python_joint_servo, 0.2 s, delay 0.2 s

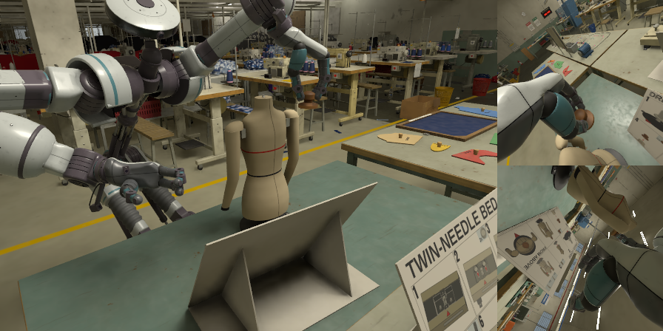R joints 69 104 -67 142 -55 -43 44, 601 -422 264, 91 -42 3, 42 91 0, 71, tips 22 12 153, 30 103 154, 6 103 154. L joints 158 13 -108 87 90 -101 117, 784 -34 431, 2 -1 -100, -63 -78 0, 23, tips 22 -34 153, 30 -79 155, 6 -77 154. Torso joints 334. Base. Camera 1141 -865 593, -52 77 -38, 84 54 -3
right.servo_j([1.211, 1.808, -1.175, 2.475, -0.965, -0.748, 0.764])
right.gripper.move(0.071)
right.move_thumb(0.022, 0.012, 0.153)
right.move_index(0.030, 0.103, 0.154)
right.move_middle(0.006, 0.103, 0.154)
left.servo_j([2.751, 0.226, -1.876, 1.511, 1.572, -1.760, 2.034])
left.gripper.move(0.023)
left.move_thumb(0.022, -0.034, 0.153)
left.move_index(0.030, -0.079, 0.155)
left.move_middle(0.006, -0.077, 0.154)
torso.move(0.334)
base.move(0.000, 0.000, 0.000)

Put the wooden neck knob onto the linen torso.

right.servo_j([1.210, 1.808, -1.176, 2.474, -0.966, -0.748, 0.765])
right.move_index(0.030, 0.104, 0.154)
left.servo_j([2.853, 0.161, -1.866, 1.526, 1.827, -1.958, 2.374])
left.gripper.move(0.009)
left.move_thumb(0.025, -0.066, 0.142)
left.move_index(0.029, -0.057, 0.147)
left.move_middle(0.007, -0.067, 0.150)
